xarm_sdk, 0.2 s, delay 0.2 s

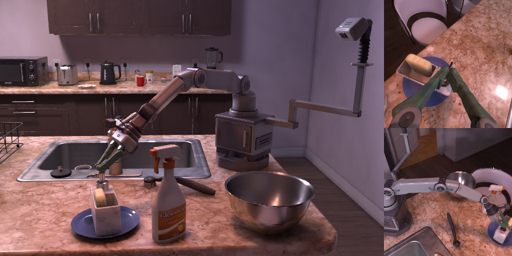R 722 -29 169, 69 -22 -69, -32 -95 -2, 0. Camera 1377 889 574, -74 -63 -25, -65 76 1
arm.set_servo_cartesian([721.5, -28.8, 169.0, -178.7, -46.7, -19.4])
arm.set_gripper_position(0)

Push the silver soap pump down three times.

arm.set_servo_cartesian([699.7, -7.0, 227.0, -179.1, -44.7, -18.9])
